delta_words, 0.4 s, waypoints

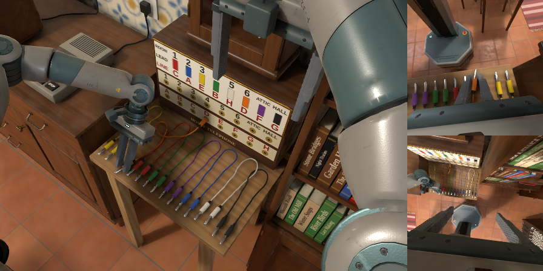R 92 367 374, 0 100 0, 80 0 -60, 128. L -220 899 575, -27 89 -36, -80 0 60, 20. Base. Camera 917, 2 79 61, 100 -3 0

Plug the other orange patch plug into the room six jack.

R right 0 L right 14 down 2 away 18 tipaway 0
